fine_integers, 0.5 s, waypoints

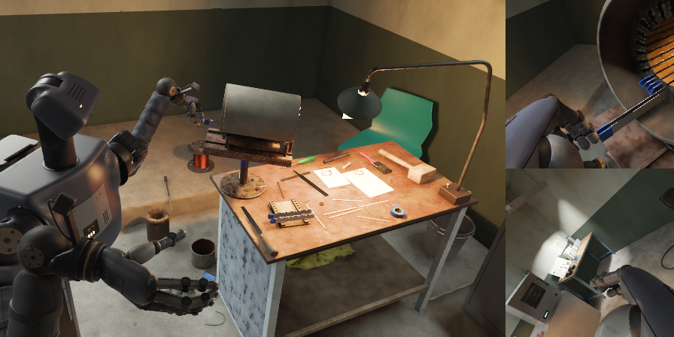R 510 -252 644, 65 76 -10, 75 -65 -10, 96, tips 15 -12 123, 21 106 124, 4 106 125, -13 107 122, -28 104 102. L 70 742 338, 37 7 -93, 9 -100 -4, 17, tips 15 -30 125, 21 -62 126, 4 -62 125, -13 -63 122, -28 -65 109. Base. Camera 722 -706 1135, -23 81 -54, 94 32 7
51013,-25174,64369,-18129,-7261,-15721,9600,1493,-1203,12306,2112,10564,12424,394,10633,12532,-1256,10668,12163,-2816,10436,10223,6993,74194,33760,-30272,-1204,-5775,1718,1514,-3029,12482,2110,-6250,12560,420,-6244,12508,-1281,-6312,12188,-2770,-6524,10906,0,0,0

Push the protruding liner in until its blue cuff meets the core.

51118,-25085,64360,-18133,-7261,-15713,9600,1492,-1200,12307,2112,10563,12425,393,10631,12533,-1256,10666,12163,-2816,10434,10224,14273,76410,34146,-30204,-1179,-5899,1772,1528,-3069,12486,2120,-6359,12574,422,-6250,12505,-1272,-6305,12123,-2764,-6469,10904,1,1,-1
